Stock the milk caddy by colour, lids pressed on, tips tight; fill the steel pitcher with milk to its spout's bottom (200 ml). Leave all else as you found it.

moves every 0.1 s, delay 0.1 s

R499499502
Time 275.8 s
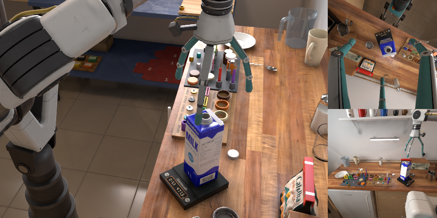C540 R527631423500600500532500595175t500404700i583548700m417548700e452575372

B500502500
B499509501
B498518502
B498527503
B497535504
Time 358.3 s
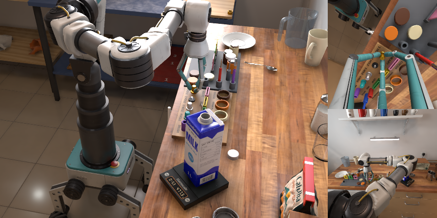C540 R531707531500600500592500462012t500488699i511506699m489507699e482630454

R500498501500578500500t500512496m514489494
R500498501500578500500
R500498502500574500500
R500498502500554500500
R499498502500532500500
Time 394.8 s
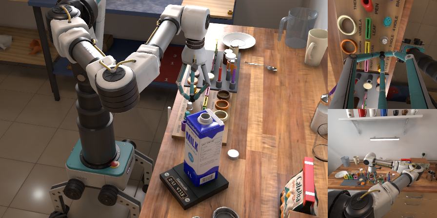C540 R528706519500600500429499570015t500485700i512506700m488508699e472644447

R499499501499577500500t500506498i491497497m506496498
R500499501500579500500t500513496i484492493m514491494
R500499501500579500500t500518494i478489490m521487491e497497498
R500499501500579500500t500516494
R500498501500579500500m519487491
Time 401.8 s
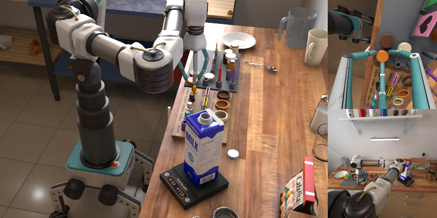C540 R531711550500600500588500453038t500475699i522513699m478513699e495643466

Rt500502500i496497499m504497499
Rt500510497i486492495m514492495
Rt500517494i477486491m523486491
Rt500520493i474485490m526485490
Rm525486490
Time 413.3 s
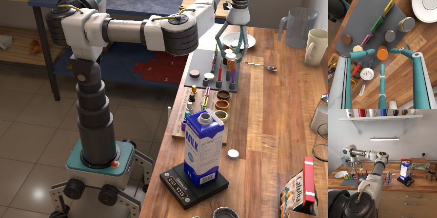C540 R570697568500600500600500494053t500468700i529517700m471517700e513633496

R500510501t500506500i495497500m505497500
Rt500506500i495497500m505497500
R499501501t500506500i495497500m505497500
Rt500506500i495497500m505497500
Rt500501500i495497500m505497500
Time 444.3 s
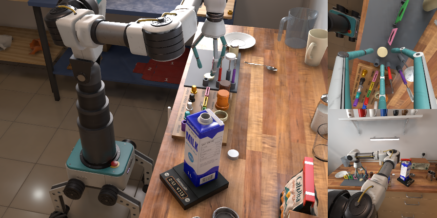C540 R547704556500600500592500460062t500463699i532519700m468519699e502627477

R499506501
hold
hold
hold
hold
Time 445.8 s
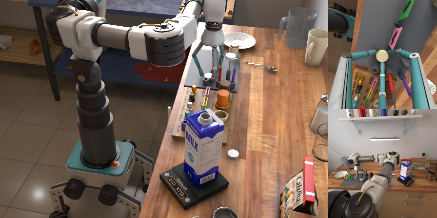C540 R547710556500600500592500460039t500473699i521512700m478513699e503630477

Ri496497500m504498500
Rt500500501i498499500m501499500
Rt500507498i489494496m510494497
Rt500515495i479488492m520488493
Rt500521493i474485489m527485489
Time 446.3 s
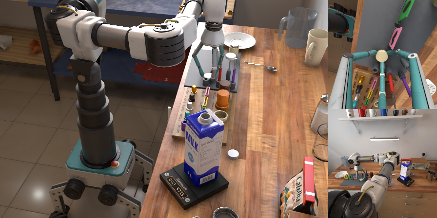C540 R547710556500600500592500460034t500475699i519511699m479512699e503630477

Rt500519494
hold
hold
R499490501
R499479502
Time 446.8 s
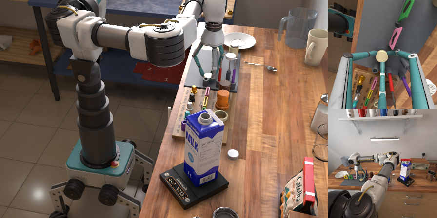C540 R547710556500600500592500460033t500476698i519511699m480513699e503630477

R500462503
R502449505
R508442513500499500500e502469515
R514443523
R523454537499498500500
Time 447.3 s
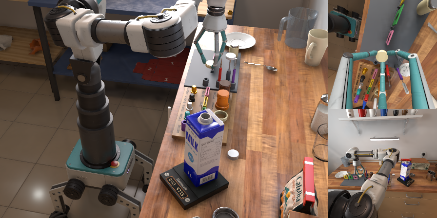C540 R550692559500600500592500461033t500476698i519511699m480513699e503620480

R530468547499497500500
R535485554499496500500
R537497556500496500500
R537506557
R537511556500497499500m525483490e519510564
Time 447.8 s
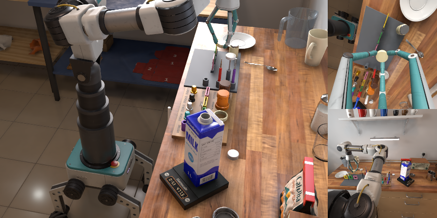C540 R564685578499600500594501465033t500476698i519511699m480513699e513618503

R536516554500497499500e516512563
R533519550500497499500
R525521539
R516520525500498499500
R507514513
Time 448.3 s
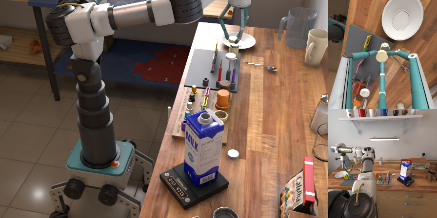C540 R576693596499600499595501468033t500476698i518511699m479512699e518623525

hold
hold
R499500501500500499500
hold
hold
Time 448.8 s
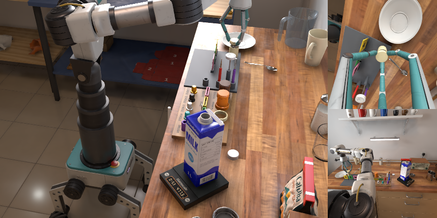C540 R577695597500600499595500469033t500476698i518511699m479512699e518625526

hold
R499499501
R500500502
R500502502m526485490
R500504502
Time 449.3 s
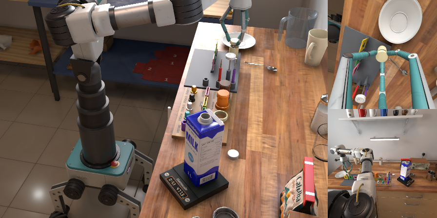C540 R577695597500600499595500469033t500476698i518511699m479512699e519625526

R500506502
R499507501
R499507501
R499506501
R499503501
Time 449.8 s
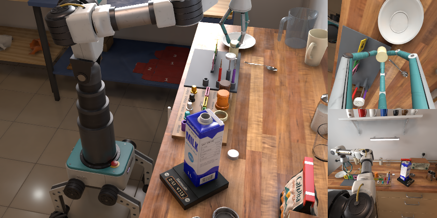C540 R578698597500600499595500469033t500476698i518511699m480512699e519626526

hold
hold
R499499501t500513496i483490494m519488493
R499498501t500504499i495497499m505497499
Rt500499500i501500500m499500500
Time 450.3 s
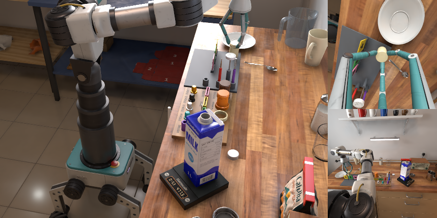C540 R578698597500600499595500469034t500475698i519511699m479512699e519627526

R499497501t500499500i501501500m499501500
R499494501t500498500i501501500m499501500
R499490501t500498500i501501500m499501500
R498487501t500497500i503501500m497501500
R497486500t500498500m497501500
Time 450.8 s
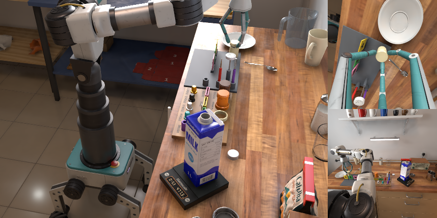C540 R578696597500600499595500469041t500472698i521513699m477514699e519626526

R497489500i504502500
R498493500t500499501i503502500m499501500
hold
hold
Ri501500500
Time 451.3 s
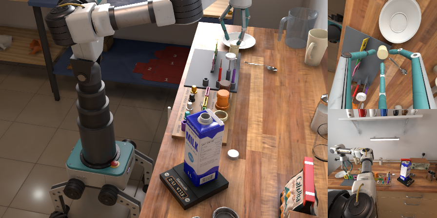C540 R577693597500600499595500469047t500470699i526515699m474515700e518624526

hold
Rt500505500i496497500m504497500
hold
Rt500505500i496498500m504497500
Rt500505500i496498500m504498500
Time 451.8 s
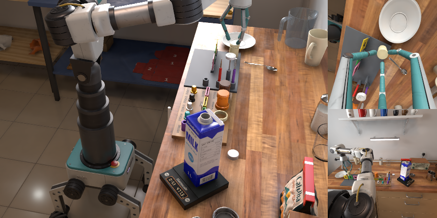C540 R577693597500600499595500469038t500475699i522513699m478512699e518624526

Rt500505500i496498500m504498500
Rt500505500i496498500m504498500
Rt500505500i496498500m504498500
Rt500505500i496498500m504498500
Rt500505500i496498500m504498500
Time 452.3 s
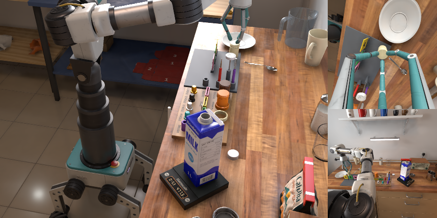C540 R577693597500600499595500469023t500483699i516509699m484509699e518624526

Rt500505500i496497500m504497500
Rt500505500i496497500m504497500
Rt500505500i496497500m504498500
Rt500505500i496498500m504498500
Rt500505500i496498500m504498500
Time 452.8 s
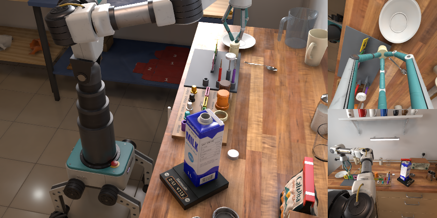C540 R577693597500600499595500469008t500491699i510505699m490506699e518624526

Rt500505500i496498500m504498500
Rt500505500i496498500m504498500
Rt500503500i496498500m504497500
Ri495497500m505497500
R499500501t500505498i495497498m505497498
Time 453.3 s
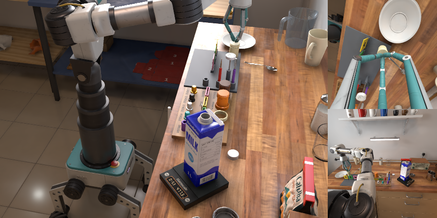C540 R577693597500600499595500469000t500495700i506504700m494504700e518624526

R499502501t500507498i493496497m507496497
R499504501
R499506501t500506498
R499507501
R499507501
